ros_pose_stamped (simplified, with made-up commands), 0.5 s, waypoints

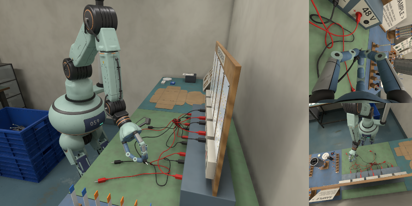R 518 -128 92, 79 -24 -57, 4 -90 43, 2, tips 0 -11 145, 2 1 141, -12 8 146. Base. Camera 860 -543 556, -52 75 -40, 82 57 -1
pose: {position: {x: 0.5180, y: -0.1277, z: 0.0916}, orientation: {x: 0.878, y: 0.113, z: 0.425, w: 0.189}}
gripper: {position: 0.0025}
thumb: {thumb_x: 0.0000, thumb_y: -0.0114, thumb_z: 0.1452}
index: {index_x: 0.0020, index_y: 0.0012, index_z: 0.1412}
middle: {middle_x: -0.0116, middle_y: 0.0078, middle_z: 0.1455}
base: {forward: 0.0000, left: 0.0000, turn_left: 0.000}

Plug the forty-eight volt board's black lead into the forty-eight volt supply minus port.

pose: {position: {x: 0.6054, y: -0.1590, z: 0.0736}, orientation: {x: 0.830, y: 0.267, z: 0.477, w: 0.110}}
gripper: {position: 0.0157}
thumb: {thumb_x: -0.0010, thumb_y: 0.0115, thumb_z: 0.1302}
index: {index_x: -0.0136, index_y: -0.0085, index_z: 0.1285}
middle: {middle_x: 0.0143, middle_y: -0.0143, middle_z: 0.1216}
